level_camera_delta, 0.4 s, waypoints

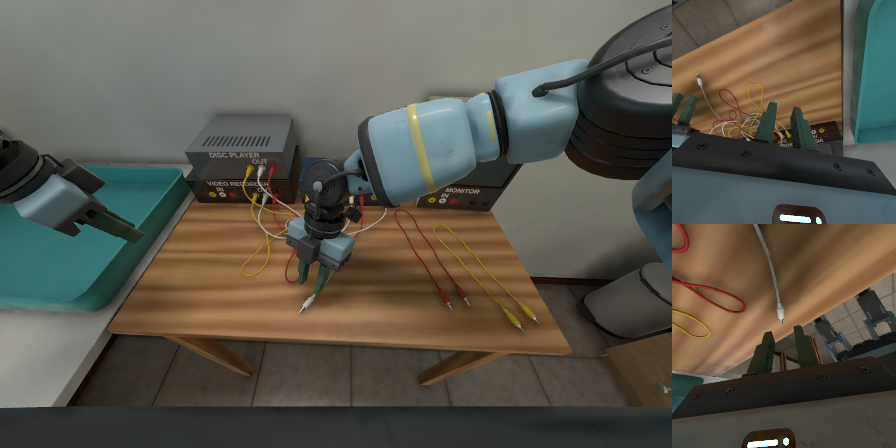R -49 406 204, -22 91 -35, 85 0 -53, 28. L -336 278 230, 15 97 20, -82 0 57, 21. Base. Head 0 49. Camera 482, 0 75 66, 100 0 0

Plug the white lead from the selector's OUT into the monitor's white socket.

R492521492500515500500 L500500500 B500500500
